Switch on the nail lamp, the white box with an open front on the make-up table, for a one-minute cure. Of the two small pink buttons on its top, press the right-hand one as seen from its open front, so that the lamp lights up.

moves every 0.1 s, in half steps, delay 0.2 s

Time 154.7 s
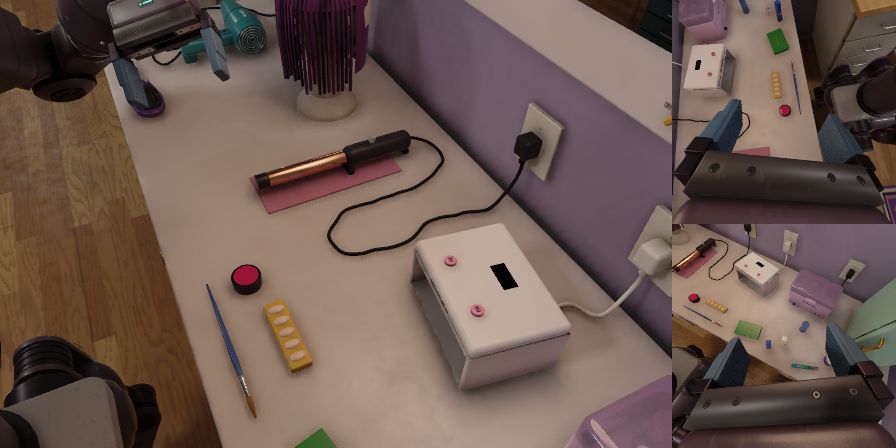C546 R493567252556553564582474449094e395567181 L453587391530563429405526483094e383617455

hold
L509504496
L524510488500500500460
L543518477501498502460
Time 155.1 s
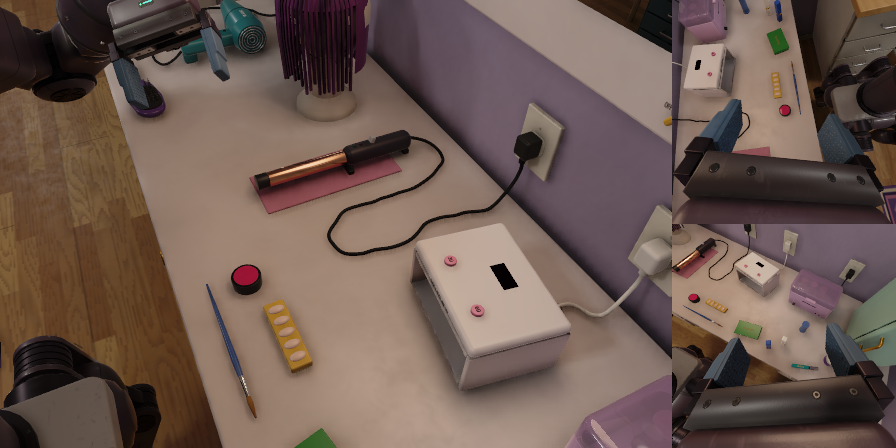C546 R493567252556553564582474449094e395567181 L453587390530563429405526483094e383617455

L561524469502494503460
L576528462502492503460
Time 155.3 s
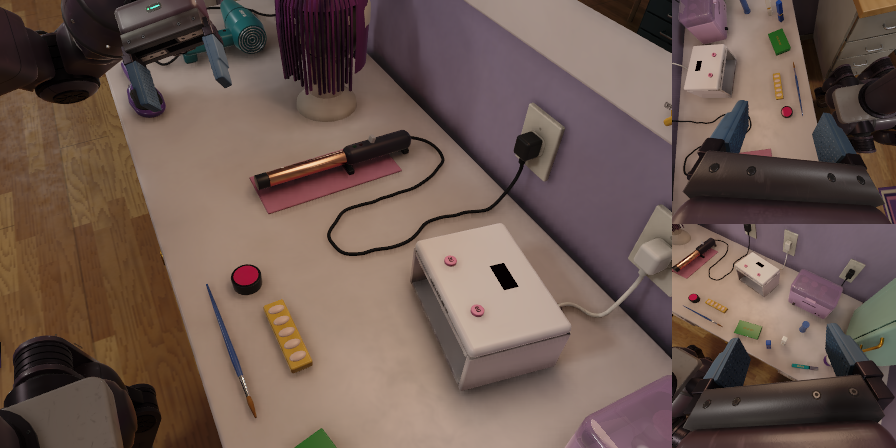C546 R493567252556553564582474449094e395567181 L458589388530564429405526483065e386617454

L585532458503492505460
L591532456505490507463
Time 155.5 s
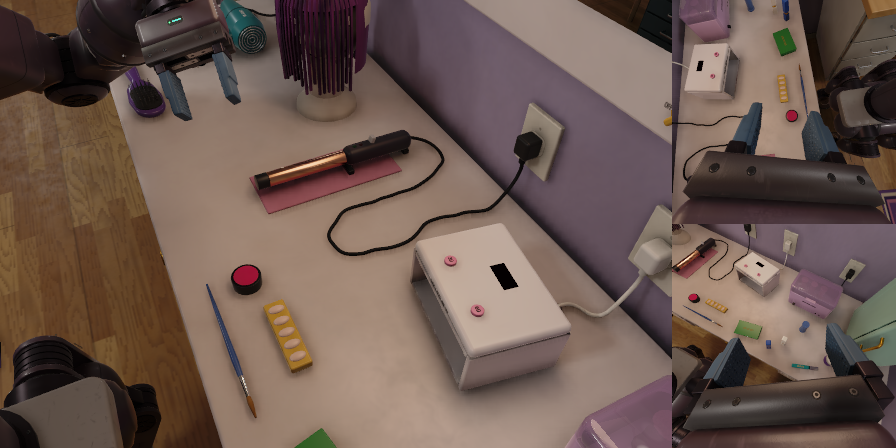C546 R493567252556553564582474449094e395567181 L465592384531565430405524481037e393618451

L594530456506486508500
L594528456506484508500
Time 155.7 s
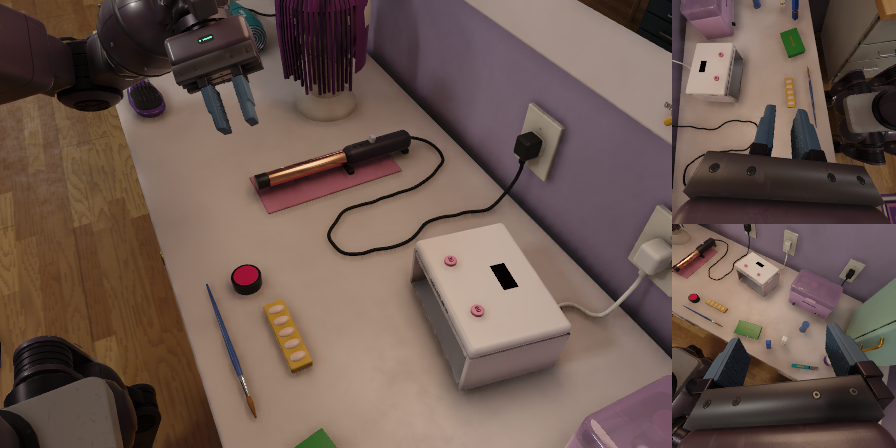C546 R493567252556553564582474449094e395567181 L475596379531567432405522478008e400617447

L594528456507484510500
L595528458509482509500
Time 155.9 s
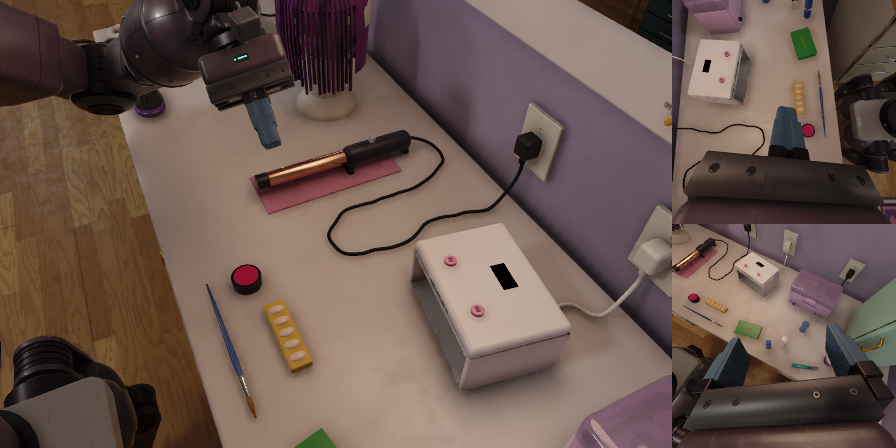C546 R493567252556553563582474449094e395567181 L485599375533569435406520473000e408616443

L595526458510480510500
L594528456511480512500
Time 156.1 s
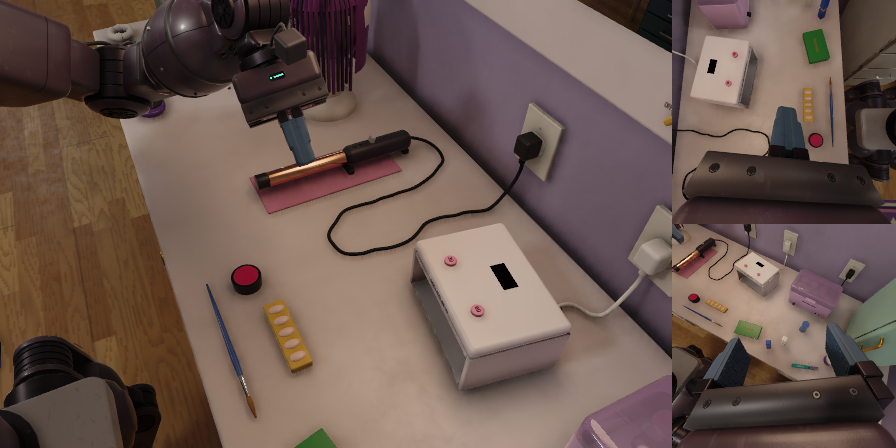C546 R493567252556553563582474449094e395567181 L495602370534572439407517468000e416614438

L594528456511480512500
L594530456511478512500
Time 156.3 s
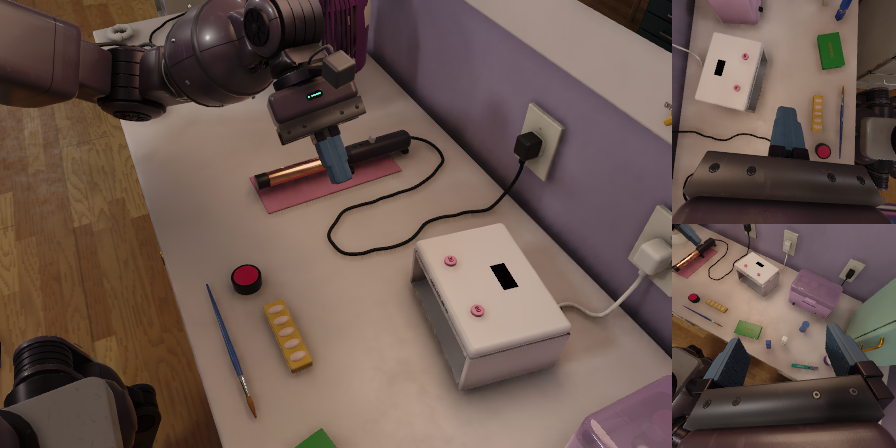C546 R493567252556553563582474449094e395567181 L505604365534576445408514462000e424611432

L592532458512476514500
L583536459512476514500
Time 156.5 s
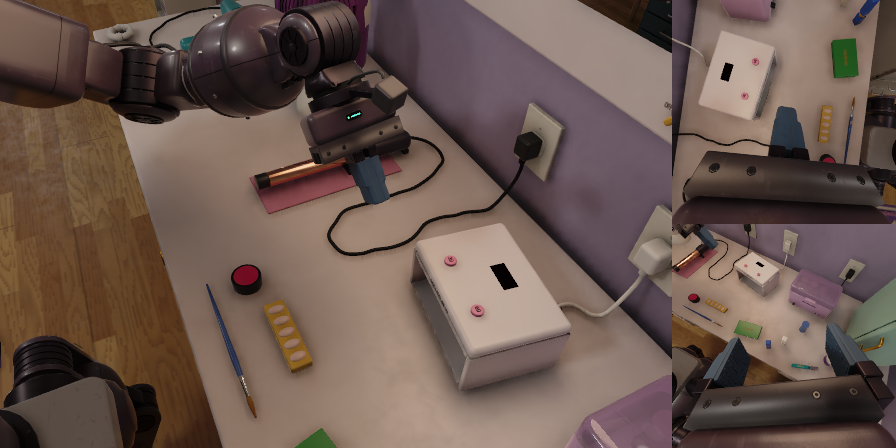C546 R493567252556553563582474449094e395567181 L515608361535579450411511456000e431608425

L571536462511478512500
L554536469509482509500
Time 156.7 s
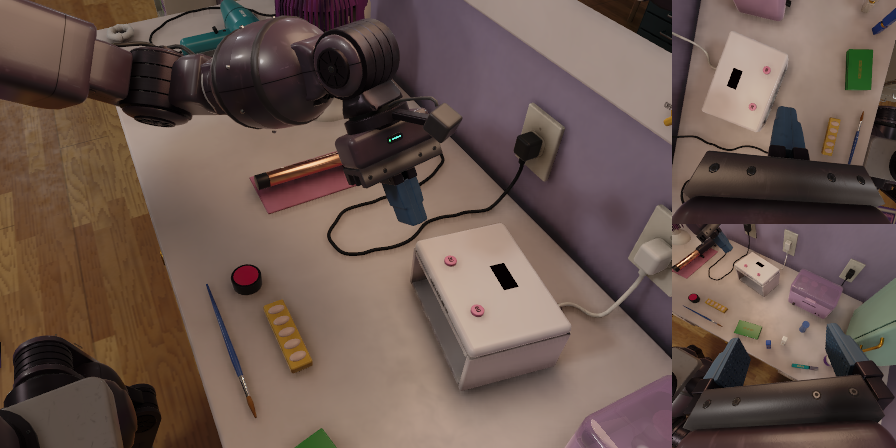C546 R493567251556553564582474449094e395567181 L524611356534583457414509449000e437604418

L537532476507486507500
L520522486505490504500
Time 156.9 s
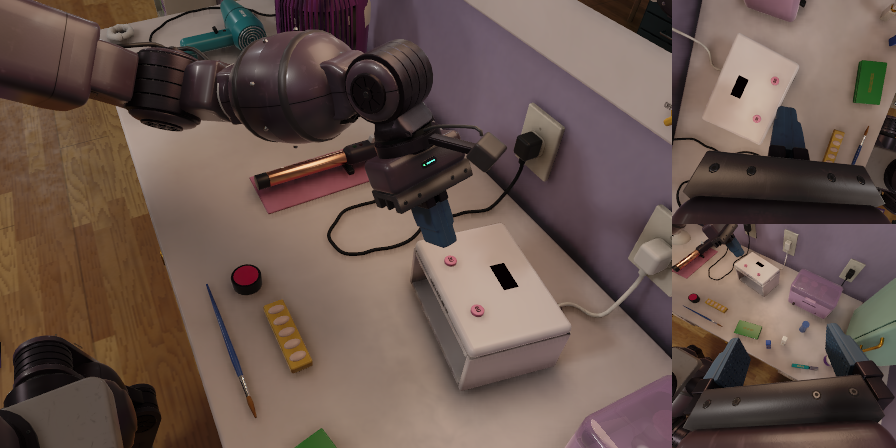C546 R493567252556553564582474449094e395567181 L530615353534586462418507444000e441602412

L508508494
hold
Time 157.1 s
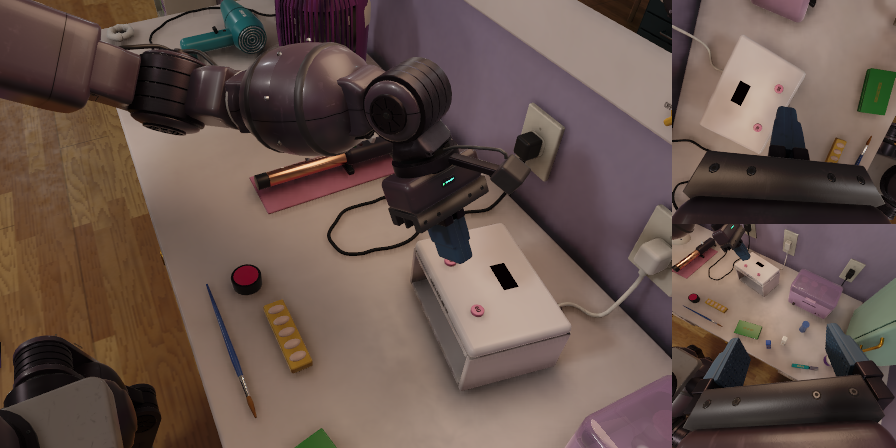C546 R493567251556553564582474449094e395567181 L532618351533587465420507441000e443601408

L500500500
hold
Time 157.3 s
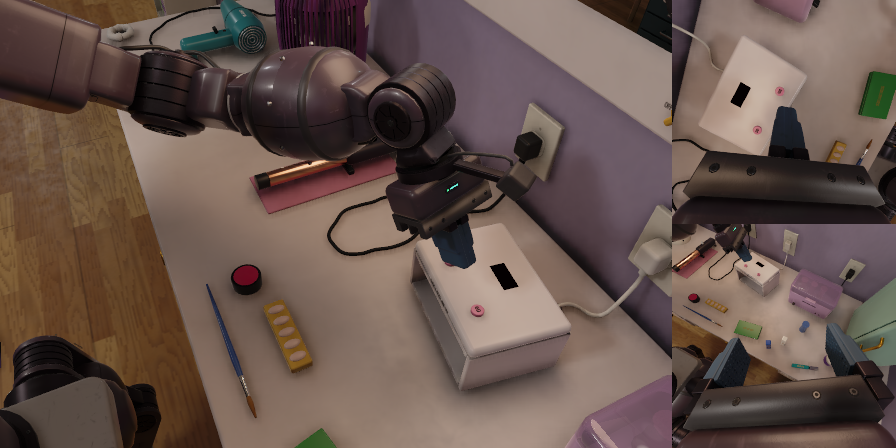C546 R493567252556553564582474449094e395567181 L532618351534587465420507440000e443601408

L505506494
L515512487
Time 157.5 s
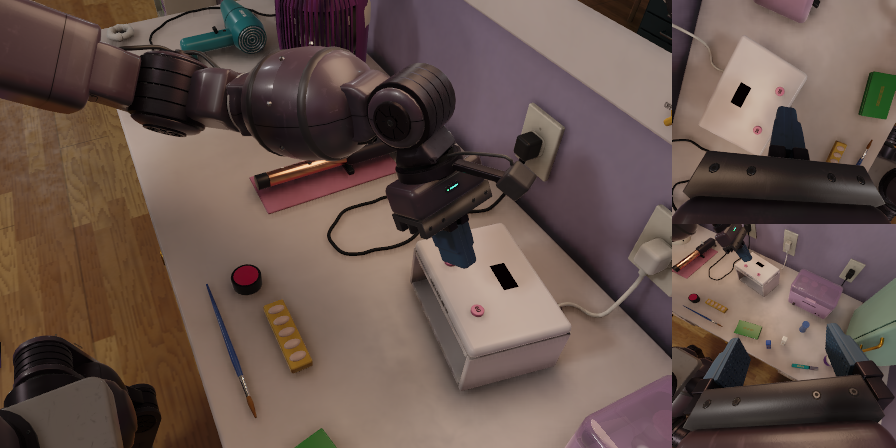C546 R493567251556553564582474449094e395567181 L532618351534587465420507440000e443601408

L526520477
L531528471
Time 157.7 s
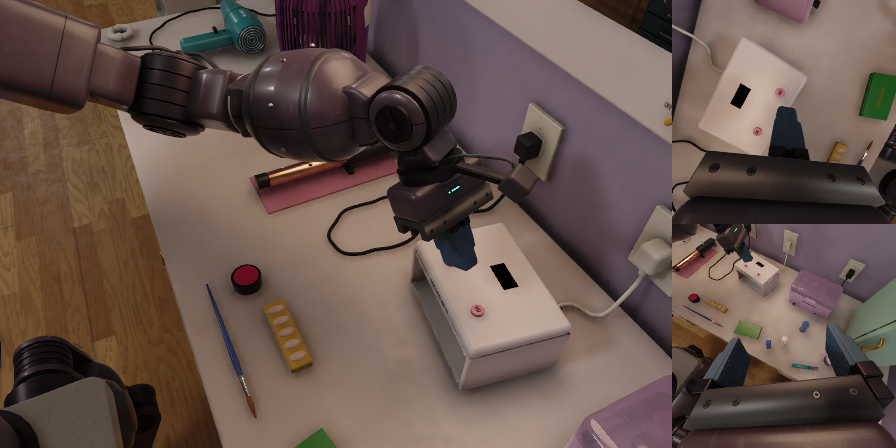C546 R493567252556553564582474449094e395567181 L534619349534587465420507441000e444600406

L528536471
L524538476
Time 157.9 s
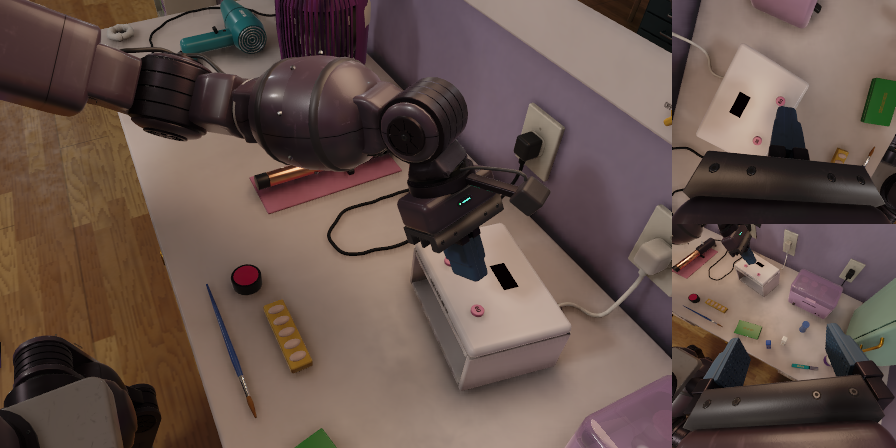C546 R493567252556553564582474449094e395567181 L537622346534587465420507441000e446599402

L519536485
L510532490
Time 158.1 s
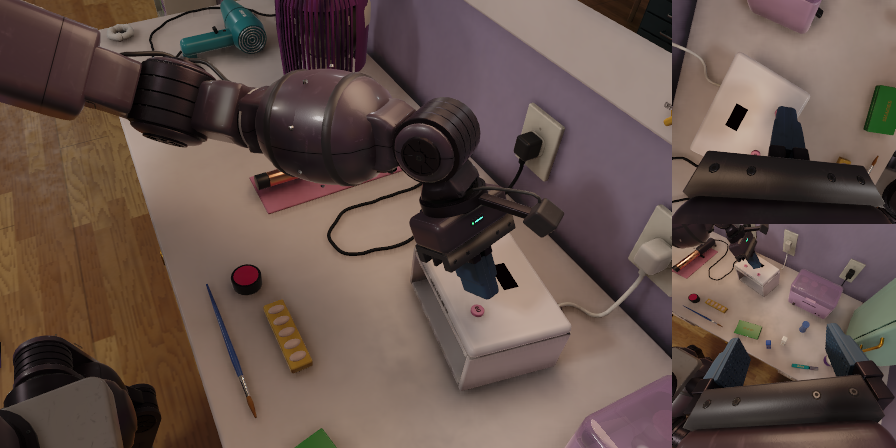C546 R493567252556553564582474449094e395567181 L540626344533587465420507441000e447598398

L505528497
L500524497
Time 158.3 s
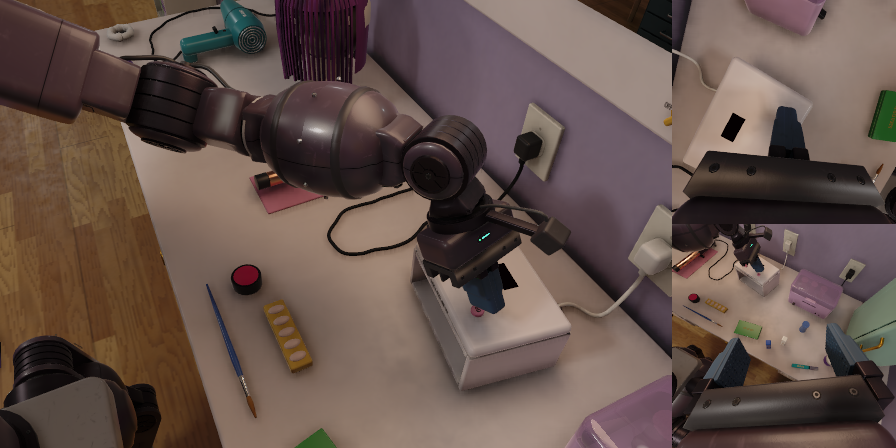C546 R493567251556553564582474449094e395567181 L541630342534587465420507440000e447598396

L500518500
L498512501
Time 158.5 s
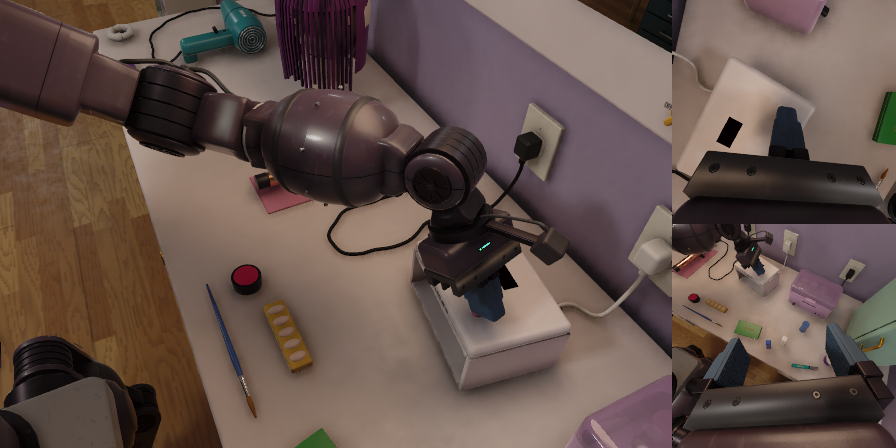C546 R493567251556553564582474449094e395567181 L541632342534587465420507441000e447599395

L498510501
hold
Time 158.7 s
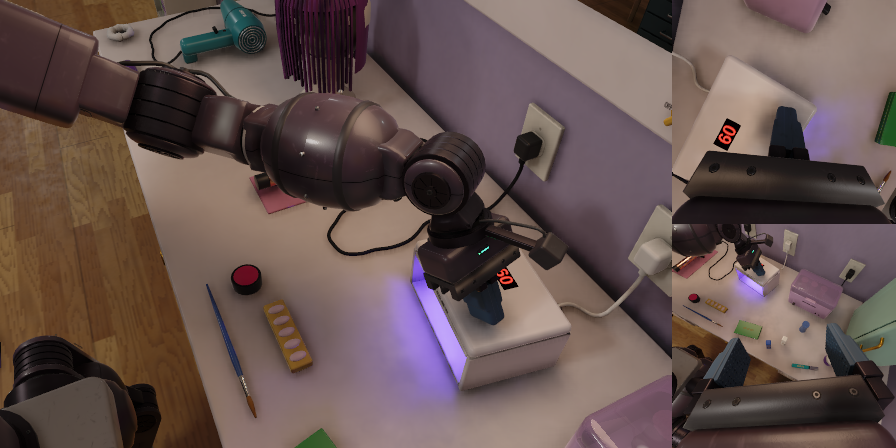C546 R493567251556553564582474449094e395567181 L541633342534587465420507441000e446599395

hold
L498496501
